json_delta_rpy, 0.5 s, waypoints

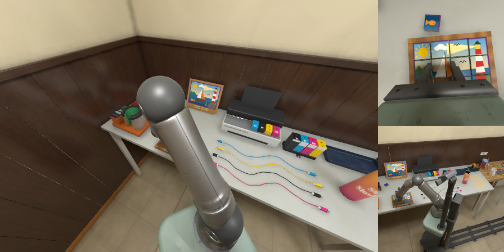R 528 26 36, 34 -36 -87, -73 -69 0, 47. Base. Head -21 45. Camera 8 121 679, 66 -25 -71, -36 -93 0

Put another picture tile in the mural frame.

{"arm": {"position": {"x": -0.2, "y": -0.1, "z": 0.2}, "grip": 0.57}, "base": {"forward": -0.1, "left": -0.1, "turn_left": 0.0}}
